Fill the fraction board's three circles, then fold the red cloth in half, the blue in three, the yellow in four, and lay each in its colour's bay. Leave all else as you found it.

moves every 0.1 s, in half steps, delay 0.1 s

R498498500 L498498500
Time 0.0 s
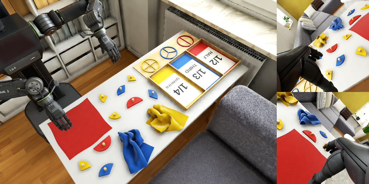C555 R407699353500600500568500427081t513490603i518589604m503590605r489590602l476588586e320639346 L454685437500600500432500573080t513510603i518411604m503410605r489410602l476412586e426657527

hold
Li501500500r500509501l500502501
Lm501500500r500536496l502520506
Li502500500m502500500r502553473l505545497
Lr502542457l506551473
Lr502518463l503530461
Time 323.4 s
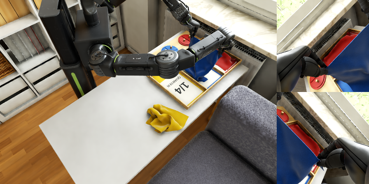C555 R603689444500600501565499576000t512534606i521540605m504540607r492536547l482535543e524650388 L572689479505600495415501448000t509466605i514458605m506462553r492464547l482465543e500624523

R514522515 L514522515e514530511
R512522514 L514522515e516532513
R510522514498500500500 L512522514e516534515
R508516512 L510518512
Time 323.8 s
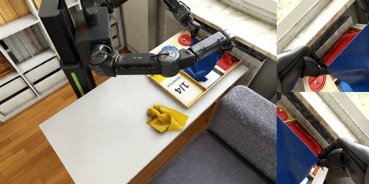C555 R605692445500600501565499576000t512534606i521540605m504540607r492536547l482535543e525653392 L574692481504600495415500448000t509466605i514458605m506462553r492464547l482465543e502628525

R506512509 L506514509
R503506505
hold
hold
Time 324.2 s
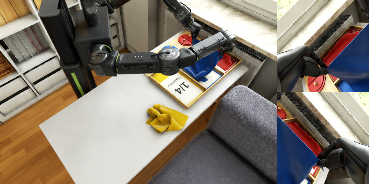C555 R607695447500600500565500576000t512534606i521540605m504540607r492536547l482535543e526654395 L576695482504600494415500448000t509466605i514458605m506462553r492464547l482465543e503630526

hold
R496494499500502500500 L498494500
R494488499 L496488499
R491478496502504500500 L492478497
R489468494502506498500 L489468494
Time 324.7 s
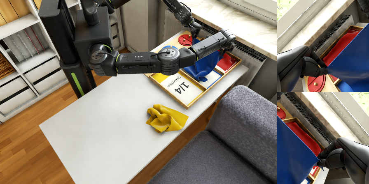C555 R607695447500600500566500576000t512534606i521540605m504540607r492536547l482535543e526654395 L576695482504600494415500448000t509466605i514458605m506462553r492464547l482465543e503630526

R485462491502508498500 L487460492500500498500
R486456489502508498500 L487456492
R485454491502508498500 L487454492501500496500
R485454491502508498500 L487452492
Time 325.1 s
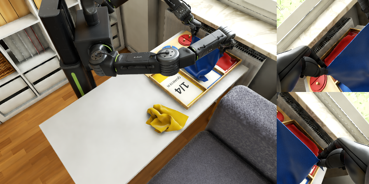C555 R605689446501600501568498573000t512534606i521540605m504540607r492536547l482535543e525651392 L574689481505600495415501448000t509466605i514458605m506462553r492464547l482465543e502628526

R485452491502508498500 L487452492
R485452491502508498500 L487452492500500498500
R485452491 L487452492e487478492
R487452492502506498500e491472492 L489452492500500498500
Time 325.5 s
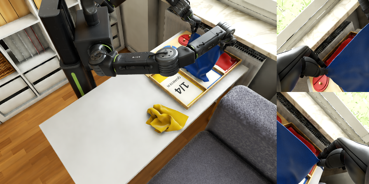C555 R604683445502600502571497570000t512534606i521540605m504540607r492536547l482535543e524647388 L573683480506600495415502448000t509466605i514458605m506462553r492464547l482465543e500625526

R489452494 L491452494503500496500
R493450495 L492452497
R492450497500500498500 L494450497
R492450499500500498500 L494452499500500498500e486476489
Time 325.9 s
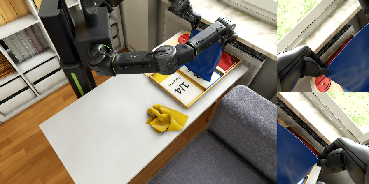C555 R602676443503600503573496568000t512534606i521540605m504540607r492536547l482535543e522643387 L572676479507600496415504448000t509466605i514458605m506462553r492464547l482465543e498621525

R492450499503500496500 L494452497500500498500e481470482
R492450497 L492450497e481470482
R492452497 L492452497503500496500
R494454497 L494454499
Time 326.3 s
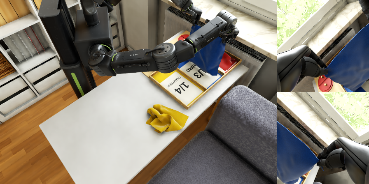C555 R602668443504600504573494568000t512534606i521540605m504540607r492536547l482535543e521640387 L571668478508600496415505448000t510466605i514458605m506462553r492464547l482465543e495617523

R494462499500500498500 L496462499
R496472501 L496472499
L496482499
R496490501
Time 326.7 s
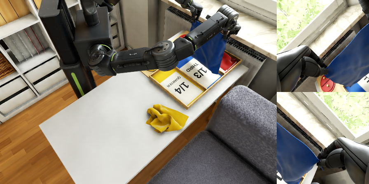C555 R601662443505600504573493568000t512534606i521540605m504540607r492536547l482535543e521638388 L571662478509600497415506448000t510466605i514458605m506462553r492464547l482465543e493615522

hold
hold
hold
hold
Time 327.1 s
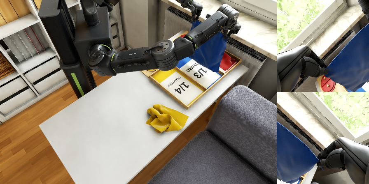C555 R601662443505600504573493568000t512534606i521540605m504540607r492536547l482535543e521638388 L571662478509600497415506448000t510466605i514458605m506462553r492464547l482465543e493614522

hold
R498502500 L498502502
R498506502 L497506504
R500514502500498500500 L497514504
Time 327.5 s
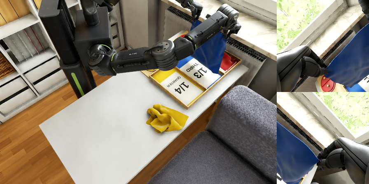C555 R601662443505600504573493568000t512534606i521540605m504540607r492536547l482535543e521638388 L571662478509600497415507448000t510466605i514458605m506462553r492464547l482465543e493614522

R500520502502496500500 L499520504
R502524502 L499524504
R502526502500496500500 L499528504
R500526502500496500500 L498528502500500498500
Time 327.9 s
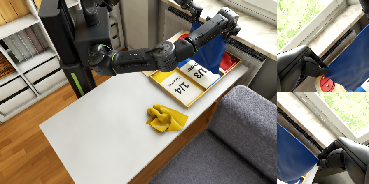C555 R602665443505600505572493569000t512534606i521540605m504540607r492536547l482535543e521639387 L571665478509600497415507448000t510466605i514458605m506462553r492464547l482465543e494615523

R496524499 L496526499
R491522496 L491522496
R485518491500498500500 L487518492
R484516489 L484514489
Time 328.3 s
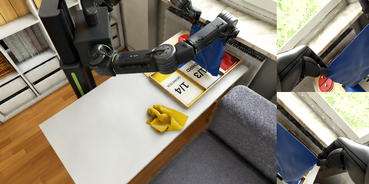C555 R602669443505600505571493571000t512534606i521540605m504540607r492536547l482535543e521641386 L570669478510599497415507448000t510466605i514458605m506462553r492464547l482465543e494616523

R482514487 L484514489e500496490
R482514487 L482514489e500496490
R482512487 L482514489
R482512487 L482514487
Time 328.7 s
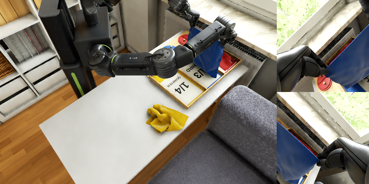C555 R599671441505600505570493571000t512534606i521540605m504540607r492536547l482535543e520642382 L568671476510599498415507448000t510466605i514458605m506462553r492464547l482465543e494616522

R482512489 L482514487
R482514487e488500476 L482514487
R480516486 L482514487
R480516486 L480516486
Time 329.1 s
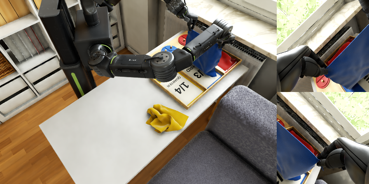C555 R597674439505600505570493571000t512534606i521540605m504540607r492536547l482535543e519643378 L566674474510599498415507448000t510466605i514458605m506462553r492464547l482465543e494615521

R480518486 L480518486
R480518486 L480520486500500502500
R480520486 L480520486
R480520486 L480520486
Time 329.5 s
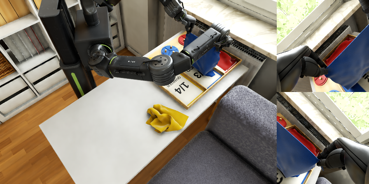C555 R594677436505600505570493571000t512534606i521540605m504540607r492536547l482535543e517643374 L563677472510599498415507448000t510466605i514458605m506462553r492464547l482465543e494615520

R480520486 L480520486
R480520486 L480520486
R478520486498500502500 L480520486
R478520486 L480520486498500502500
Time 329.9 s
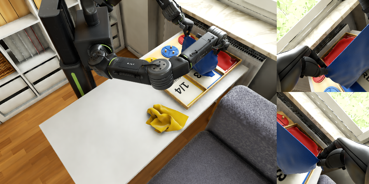C555 R592680434505600505570493571000t512534606i521540605m504540607r492536547l482535543e516644370 L561680469509600497415507448000t510466605i514458605m506462553r492464547l482465543e495616519

R480518486 L480520486
R480518486 L480520486
R480520486 L480518486
R480520484 L480520484
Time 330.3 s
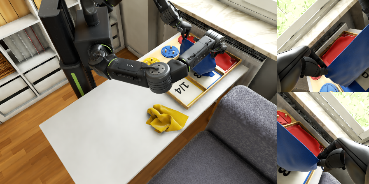C555 R589683432504600504570494571000t512534606i521540605m504540607r492536547l482535543e514645366 L558683467509600497415506448000t510466605i514458605m506462553r492464547l482465543e495616518

R480520486 L480520484
R480518484500500502500 L480520486
R480518486 L480520486500500502500e503502484
R480518486 L480520486
